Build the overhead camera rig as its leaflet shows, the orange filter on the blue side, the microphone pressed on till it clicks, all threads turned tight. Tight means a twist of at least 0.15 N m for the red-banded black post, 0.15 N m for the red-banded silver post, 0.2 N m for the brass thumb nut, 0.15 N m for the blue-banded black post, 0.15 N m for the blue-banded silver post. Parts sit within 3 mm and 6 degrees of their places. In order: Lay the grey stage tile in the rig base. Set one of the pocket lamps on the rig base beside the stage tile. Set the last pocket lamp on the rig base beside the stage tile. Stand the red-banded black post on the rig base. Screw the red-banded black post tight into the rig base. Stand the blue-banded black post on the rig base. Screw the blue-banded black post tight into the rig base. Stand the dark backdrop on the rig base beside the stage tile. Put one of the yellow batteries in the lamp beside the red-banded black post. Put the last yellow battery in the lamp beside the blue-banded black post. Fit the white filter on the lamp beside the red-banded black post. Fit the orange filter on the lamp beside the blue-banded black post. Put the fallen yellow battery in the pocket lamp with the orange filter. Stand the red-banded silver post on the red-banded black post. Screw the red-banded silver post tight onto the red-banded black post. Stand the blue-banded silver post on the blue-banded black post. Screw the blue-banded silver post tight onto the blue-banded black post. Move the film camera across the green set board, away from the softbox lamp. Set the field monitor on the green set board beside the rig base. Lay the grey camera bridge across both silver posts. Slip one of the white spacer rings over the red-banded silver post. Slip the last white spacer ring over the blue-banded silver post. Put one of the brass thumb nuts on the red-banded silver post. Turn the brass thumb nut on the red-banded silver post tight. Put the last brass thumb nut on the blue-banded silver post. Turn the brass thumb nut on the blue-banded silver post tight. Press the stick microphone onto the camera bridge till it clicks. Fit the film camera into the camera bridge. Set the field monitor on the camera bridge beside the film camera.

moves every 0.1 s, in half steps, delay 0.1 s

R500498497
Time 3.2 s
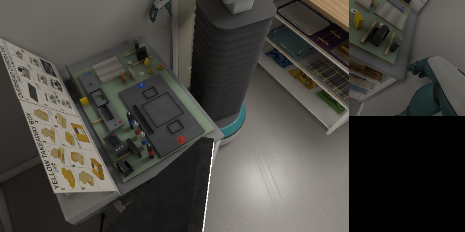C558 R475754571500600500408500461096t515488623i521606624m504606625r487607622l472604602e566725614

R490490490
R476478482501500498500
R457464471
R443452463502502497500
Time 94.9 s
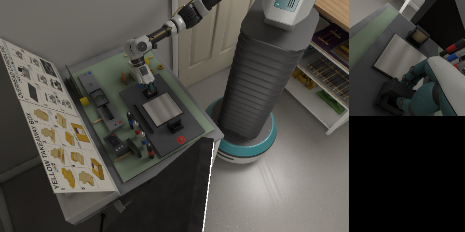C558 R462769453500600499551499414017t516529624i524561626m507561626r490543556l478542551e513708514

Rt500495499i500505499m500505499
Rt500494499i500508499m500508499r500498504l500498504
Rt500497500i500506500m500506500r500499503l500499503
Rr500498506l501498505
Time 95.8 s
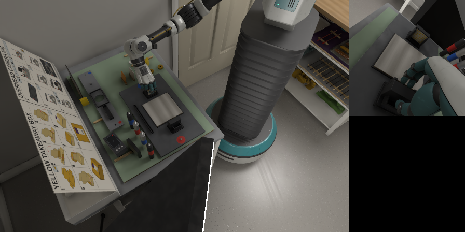C558 R462769454500600499551499414031t515524624i524570625m506569625r490541564l478540558e513708514

Ri499500500r500500502l501500501
R504484501t500494500i499506500m501506500r500499501
R504462501l500499501
R501436498500502500500m500505500
R499414494500506500500
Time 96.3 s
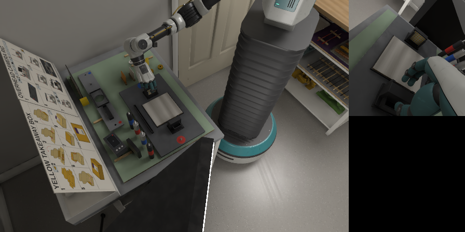C558 R462765453500600499551499414041t515519624i523575625m507575625r490540566l479539559e513708516

R496408485500514500500
R493412472500524500500
R492428467500528500500
R493444470500526500500
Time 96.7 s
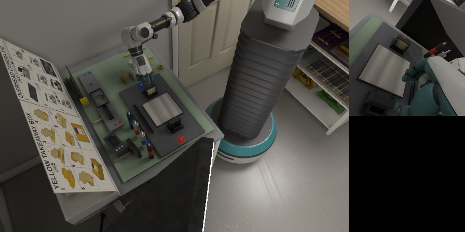C558 R461748450500600499541499409042t515518624i523575625m506576625r490540566l478539559e510704520

R495466479500518500500
R498482489
hold
hold
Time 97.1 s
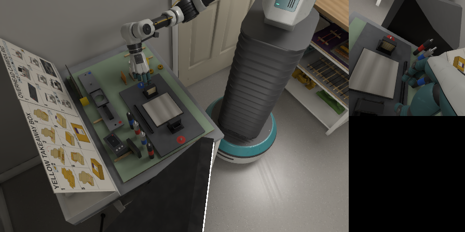C558 R459742446500600500531500405042t515518624i523575625m506576625r490540566l478539559e509703519

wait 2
B500499501
B501495508
B501488522
B503479540
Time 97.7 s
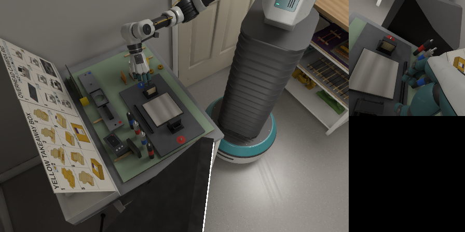C558 R460742445500600500532500405042t515518624i523575625m506576625r490540566l478539559e509704519

B504471555
B506464565
B506461571
B506459574
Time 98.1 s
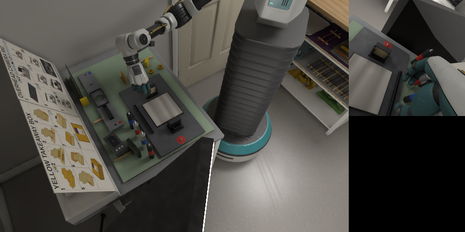C558 R459742427500600499545499411042t515518624i523575625m506576625r490540566l478539559e497703506

B506461572
B506464567
B505471556
B503477543
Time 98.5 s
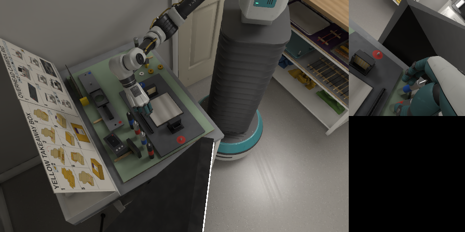C558 R461743401500600500562499422043t515518624i523576625m506576625r490540566l478539559e483704487

B502486526
hold
hold
hold
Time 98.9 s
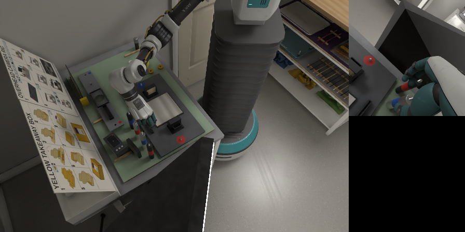C558 R464743389500600500569500427043t515518624i523576625m506576625r490540566l478539559e479704477

hold
hold
hold
hold
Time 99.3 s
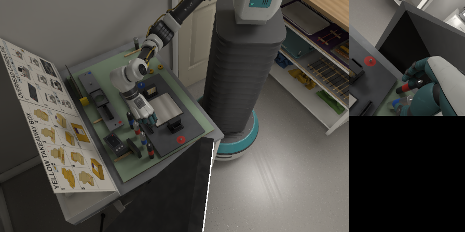C558 R465742390500600500568500427043t515518624i523576625m506576625r490540566l478539559e479704477

hold
hold
R506496492500508500500
R504496481500518500500
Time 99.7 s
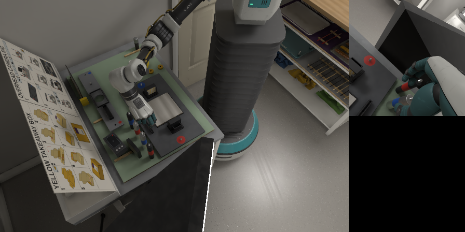C558 R465743390500600500568499427043t515518624i523576625m506576625r490540566l478539559e479704477

R507496468500526500500
R505496459500532500500
R509496454500536500500
R507496453500540500500
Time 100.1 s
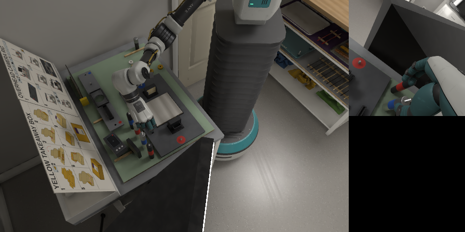C558 R465743384501600500556499417043t515518624i523576625m506576625r490540566l478539559e482705474

R509496454500540503500
R509494452500540503500
R509494454499538502500
R508494456499536502500
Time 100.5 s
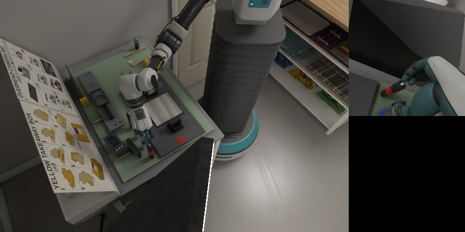C558 R466743374500600500531500405043t515518624i523576625m506576625r490540566l478539559e489708467

R506496465500530500500
R506496472500524500500
R504496485
hold
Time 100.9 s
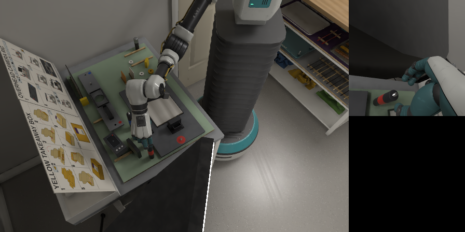C558 R467742366501600500510500401043t515518624i523576625m506576625r490540566l478539559e496708461

hold
hold
R502514504
R502532504
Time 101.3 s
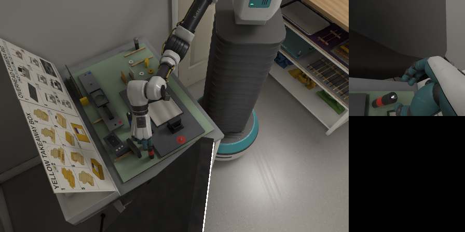C558 R467742365500600500508500400043t515518624i523576625m506576625r490540566l478539559e497708460

R502550504500502503500
R502552504
R502550504
R502536501
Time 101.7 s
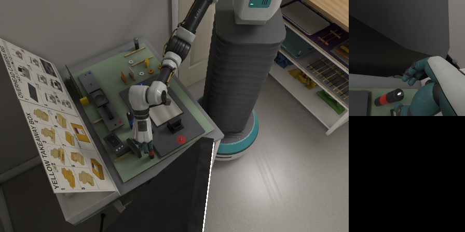C558 R467751366499600500508500400043t515518624i523576625m506576625r490540566l478539559e498710461

R503520502
R503504502
hold
Rt500505500i500495500m500495500
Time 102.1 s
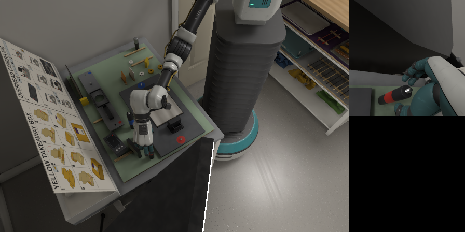C558 R467757366499600500508500400043t515518624i523576625m506576625r490540566l478539559e499711461

hold
Ri500495500m500495500
Rt500503500i500495500m500495500
Rt499503500i500495500m500495500
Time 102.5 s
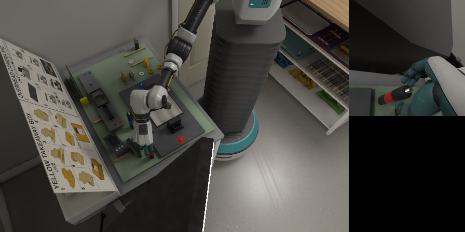C558 R467757366499600500508500400033t516523624i523571625m506571625r490540566l478539559e499711461

Ri500495500m500495500
Rt500503500i500495500m500495500
Rt500503500i500495500m500495500
Rt500503500i500495500m500495500
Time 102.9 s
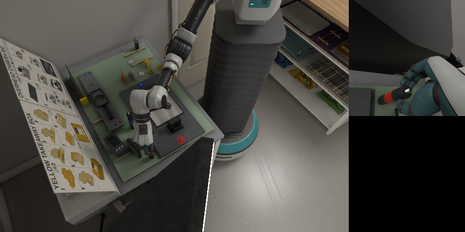C558 R467757366499600500508500400024t515526624i523564625m506564625r490540566l478539559e499711461

Rt500499500i500499500m500495500
Rt500504499i500498499m500498499
Rt501515496i499493497m500495497r500501498l501500498
Rt502521494i499491497m500493496r500500497
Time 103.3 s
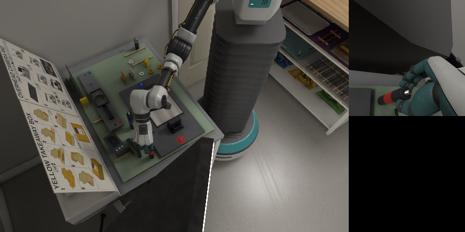C558 R467757366499600500508500400020t515525624i523561625m506560626r490540566l478539559e499711461

Rt502519495r500500497l501501497
Ri498491497m500492497r500500497
Rt502518495i498490497r500500497l501500498
Rt502519494m499491496r500500497l500500498
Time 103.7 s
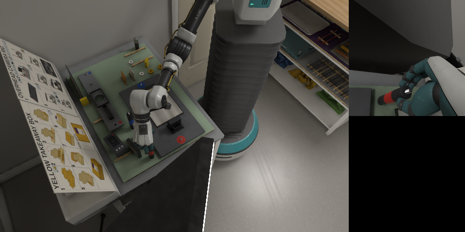C558 R467757366499600500508500400017t515529624i524561625m506561625r490540562l479540556e499711461

Rr500500497l500500498
Rt502520494i498489496l500500498
Rr500501497l500501498
R503482502t502521493i498488496m500490496l500501498
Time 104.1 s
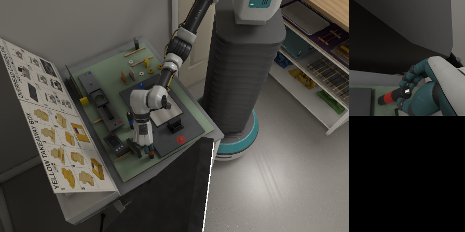C558 R467757366499600500508500400017t515529624i524561625m506561625r490540559l479540554e499711461

R503458502
R520444513t503522493r499501499l500501499
R553450532m500490495
R583468552t503525491i497486495m500488494r500502499l500501499
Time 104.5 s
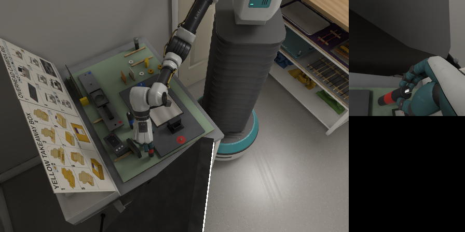C558 R468751366499600500508500400017t515529624i524561625m506561625r490541557l478541552e498711462

R598480560
R602486561
R602490561
R592492553502498501500
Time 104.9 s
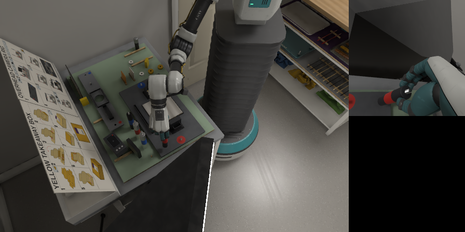C558 R486747377499600500508500400017t515529624i523561625m507560625r490543556l478542551e502721475

R575494543
R551494528
R525496516
hold
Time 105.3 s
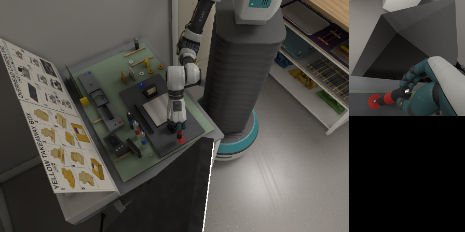C558 R501746386498600500508500400017t515529624i523561625m507560625r490543556l478542551e511728482

hold
hold
R503496500
hold
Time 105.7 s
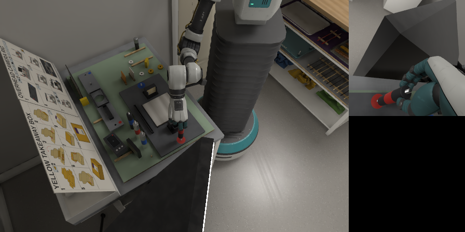C558 R501746386498600500508500400017t515529624i523561625m507560625r490543556l478542551e511729482

R504496498
R504496498
hold
hold
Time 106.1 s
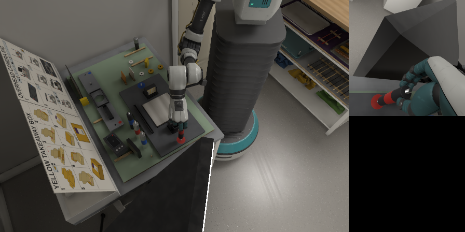C558 R502746386498600500508500400017t515529624i523561625m507560625r490543556l478542551e512729481

hold
R502502501
R502508501500502497500
R502512501
R502512501
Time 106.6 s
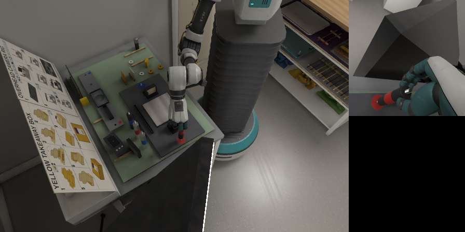C558 R502747386499600500508500400017t515529624i523561625m507560625r490543556l478542551e512729482

hold
hold
hold
R502496501
hold
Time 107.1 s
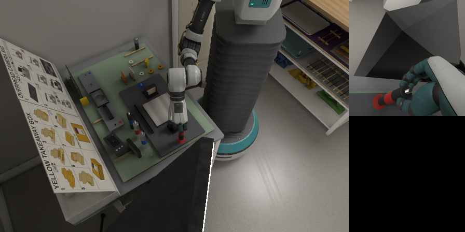C558 R502749386499600500508500400017t515529624i523561625m507560625r490543556l478542551e512729482

hold
R500496503
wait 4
R503498500500498500500
hold
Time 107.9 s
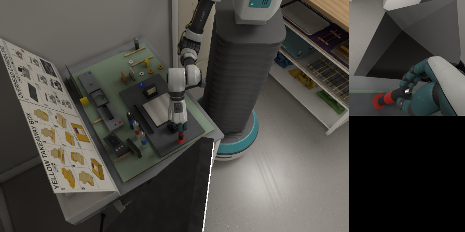C558 R501749386499600500508500400017t515529624i523561625m507560625r490543556l478542551e511729483

R501500498
R502502501500500497500
R502504501
R502506501500500500500
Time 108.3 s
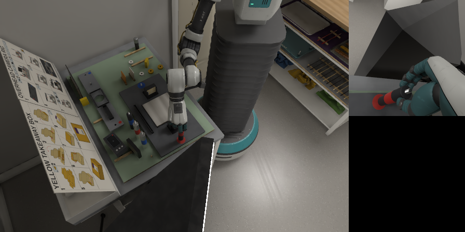C558 R501750386500600500508500400017t515529624i523561625m507560625r490543556l478542551e511729482

R502506501
R503508502
R503508502
hold
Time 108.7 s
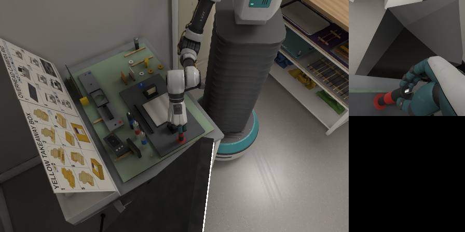C558 R501752386500600500508500400017t515529624i523561625m507560625r490543556l478542551e511729483

R502500501
R502496501
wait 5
R502498501t502516495i499492497m499493497
R503498502t500503500i500499500m500499500
Rt500501500i499500500m501500500
Rt500501500i500499500m500499500
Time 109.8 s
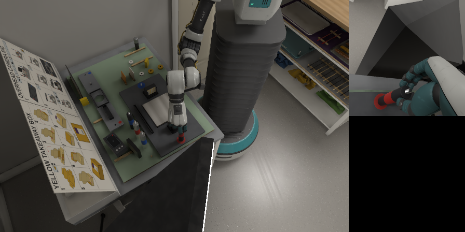C558 R501752386500600500508500400019t515528624i524562626m507561625r490543556l478542551e512729483

hold
Rm500499499
hold
R502498501500508500500i499498499m500498499
R502498501500524500500t500502499
R503498502499550502500
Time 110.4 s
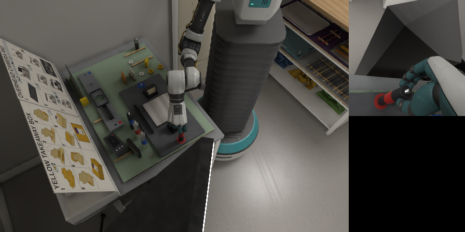C558 R501752386500600500505500400020t515527624i524562626m507562625r490543556l478542551e512729483

R503498502499582502500t501503500m499499500r500497510l501497509
R503498502500600500500t501507499i500496499m499497499r500497509l501497508
R503498500502596501500t502512498i499494499m499495498r500499504l500499504
R503498500502560501500t501506499i500497499m500497499r500500498l500500498
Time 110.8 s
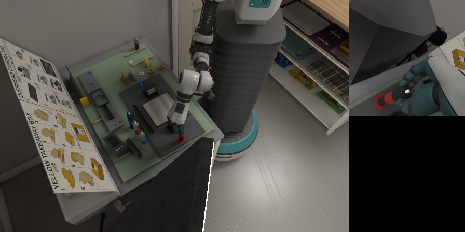C558 R501752386501600500452500412019t514528624i524562625m506562625r490540564l479539558e526732481

R502498501500496503500t500499500i499500500m501500500r500501497l500501496
R500498500500438500500t501497500i500503500m501502500r500500498l500500498
R500498503500404500500t501495500i500504500m500504500r500500498l500501499
R500496503500390500500r500500499
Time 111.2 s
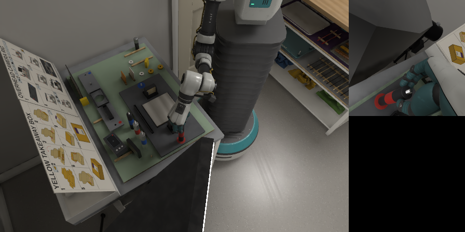C558 R501753386500600500460500408023t514526624i523563626m507564625r491541561l478540555e528732480

R502494501500386500500t500499500i500504500m500504500r500500501l500500501
R503494500498386499500t500502500r500500502
R503494500498384499500r500500504l500500502
R503494500498382499500
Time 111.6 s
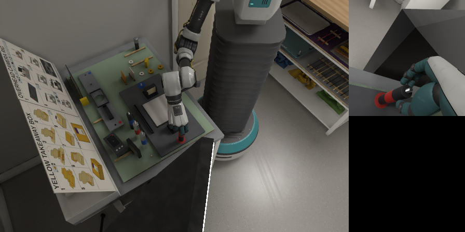C558 R501753386499600501536501407028t514525624i523568626m507568625r491540562l478540556e508727483

R503492500498378499500l500500502
R503494500500384497500t501506500i500494500m499495500r499500502l501499503
R503494500500412497500
R503494500500446497500t500502500i500499500m500499500r500500501
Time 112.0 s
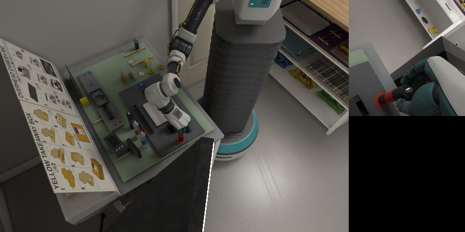C558 R501753386500600500592500460022t515528625i524565626m506566625r490540565l479539559e501718469

R503496502498490499500t500505498i500498499m500499499
R502496504500528500500t500511497i499496498m500497498r500500497l500500498
R501498506502572501500l501500497
R503496502502602501500t502509498r500500497
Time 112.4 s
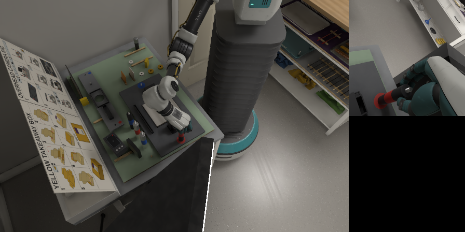C558 R501753386500600500592500461019t514530624i523564625m506563624r490540564l479539558e501716466

R503496502499618502500t503509498i499495499r500500497l501501497
R504496501497620500500t503510497m500497499
R504496501497620500500i499494498r500500497l500500498
R504496498500614500500t503512497i499493498m500495499r500500497l500500498
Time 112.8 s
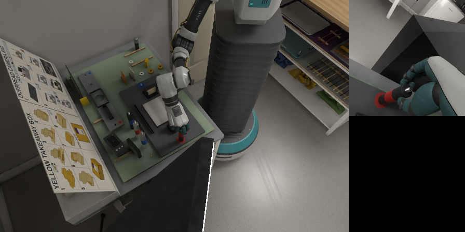C558 R501753386500600500536500407018t514530624i523564625m506563624r490540561l479540555e503725481

R504496498500612500500t504512497l500500498
R504496498502614501500m500496499r500501498l500501498
R504496498500606503500
R504496498500590503500t503511497i500495499m500497499r500501499
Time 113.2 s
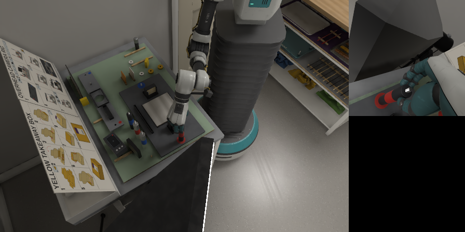C558 R501753386501600500461501408018t514530624i523563625m506562624r490541558l479540552e523732482

R504496498500534503500t501505499i500498500m500499500r500499500
R502496497500470503500t500499500i500501500m500501500r500499501l500499501
R501496498500420500500t501497500i499503500m500503500
R500496500500396500500t501497500i500504500
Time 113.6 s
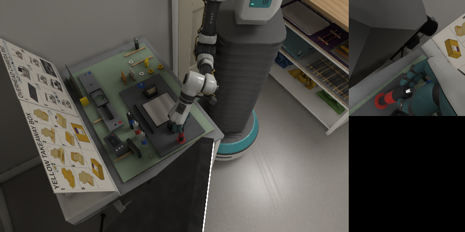C558 R501753386500600500451500413021t514527624i523564625m506563625r491540558l478540552e531732480

R502496501500388500500t500499500i500502500m500502500
R502496501500386500500
R503496502500386500500m500501500r500500501l500500501
R502496501500382500500i500501500m500502500r500500502l500500502
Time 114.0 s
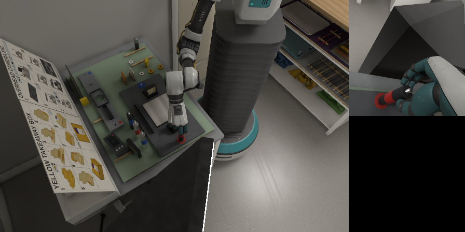C558 R501753386499600500524501403025t514526624i523567625m506566625r491540558l478540553e511729483

R503496500498380499500r499501504
R501494498500378497500t501500500r500501504l500500503
R502494501500394497500t501505500i500496500m500496501r500500505l501499505
R504492501500422497500
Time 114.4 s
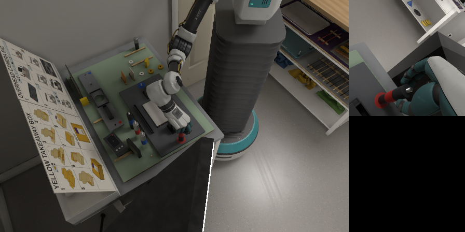C558 R501753386500600500587500451026t515526624i523567625m506567625r490541563l478539556e500719472

Ri500496500m500496500
R503494502500504500500t500504499i500500499m500500499
R500496503500548500500t500509497i500498499m500499498r500500498l500501498
R500498503502588501500t501513496i499496499m500497498r500500497l501500497
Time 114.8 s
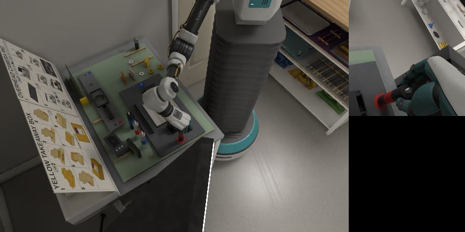C558 R501753386500600500595500468021t515528625i524564625m506564625r490540566l479539559e502715464

R503498502500612500500l501500497
R506496502499620502500i499494498m500496499r500500497l501500497
R504496501499620502500t503511497r500500497
R506496499500616500500r500500497l500500498
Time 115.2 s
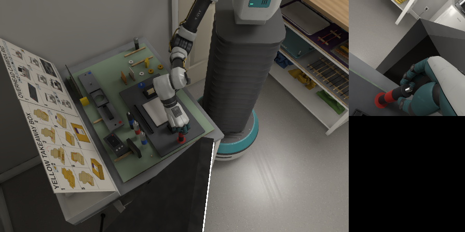C558 R501753386500600500547500412018t514530624i523564625m506563624r490540562l479539555e502723480

R504496498500614500500i499495499r500500497l500500498
R504496498499614502500
R504496498500612503500
R504496498500600503500t505512497r499501498l500501499
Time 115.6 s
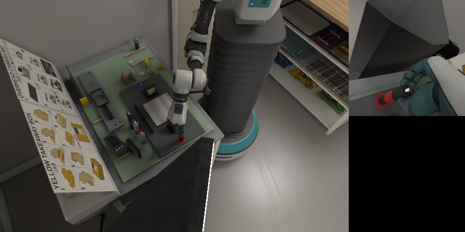C558 R501753386501600500471500404018t514530624i523564625m506562624r491540559l479539553e520732483

R504496498500580503500
R504496498500546503500
Rr500501499l500501499
R502494497500502500500
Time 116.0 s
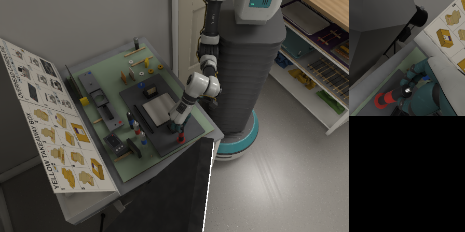C558 R501753386500600500432500427018t514530624i523564625m506562624r490541557l479540552e534732478

hold
Rr500501499l500501499
R503498500
hold
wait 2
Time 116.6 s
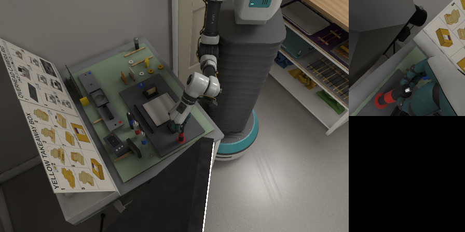C558 R501753386500600500432500427018t514530624i523564625m506562624r490542556l478542550e535732478

hold
R502498501
hold
hold
hold
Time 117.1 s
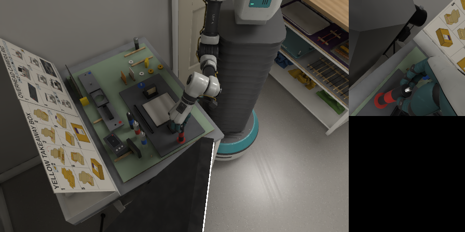C558 R501753387500600500432500427018t515530624i523564625m506562624r490542556l478542550e534732478

R502496497500470500500t503507498i500496499m500498499
R504496495500436500500t500501500i500499500m500499500
R502496497500408500500t500498500i500502500m500502500
R503496500500394500500t500498500i500504500m500504500
